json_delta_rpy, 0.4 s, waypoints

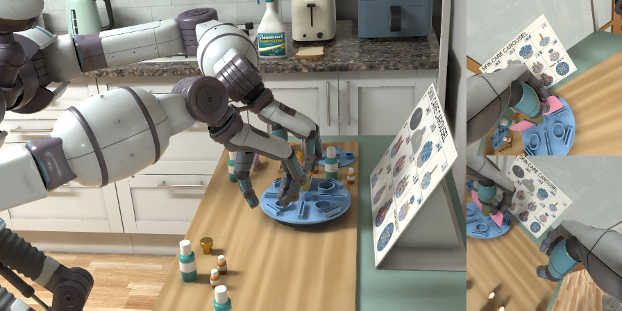R 802 -293 214, -1 0 -100, 95 30 -1, 38, tips 21 29 153, 34 87 155, 9 87 155. L 842 -58 153, 5 2 -100, -100 2 -5, 0, tips 22 -48 153, 34 -67 155, 9 -68 154. Base. Camera 963 -1377 821, -18 89 -42, 98 16 -8

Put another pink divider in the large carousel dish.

{"right": {"position": {"x": 0.2, "y": 0.3, "z": -0.6}, "rotation": {"roll": 0.3, "pitch": 0.0, "yaw": -0.6}, "thumb": {"thumb_x": 0.1, "thumb_y": -0.2, "thumb_z": 0.0}, "index": {"index_x": 0.2, "index_y": 0.1, "index_z": -0.6}, "middle": {"middle_x": -0.9, "middle_y": 0.7, "middle_z": 0.0}}, "left": {"position": {"x": 0.0, "y": 0.4, "z": -22.4}, "rotation": {"roll": -0.5, "pitch": -0.4, "yaw": -0.2}, "thumb": {"thumb_x": 0.7, "thumb_y": -10.8, "thumb_z": -3.5}, "index": {"index_x": -2.0, "index_y": 6.8, "index_z": -2.7}, "middle": {"middle_x": -0.6, "middle_y": 4.8, "middle_z": -2.1}}, "base": {"forward": 0.0, "left": -0.5, "turn_left": 0.0}}
